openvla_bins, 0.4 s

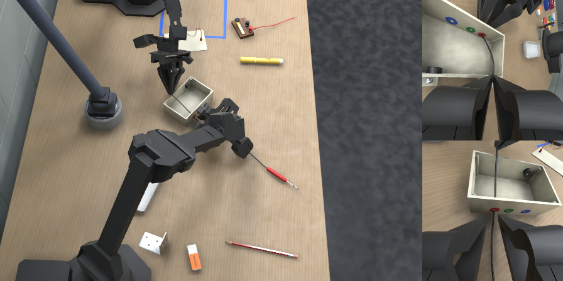R -32 -51 1510, -45 -11 89, 59 -78 21, 16. L -112 -136 1507, -9 96 27, -45 20 -87, 1. Camera 2128, 4 -52 -85

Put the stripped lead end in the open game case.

128 128 128 128 128 128 62 130 129 127 128 129 129 0
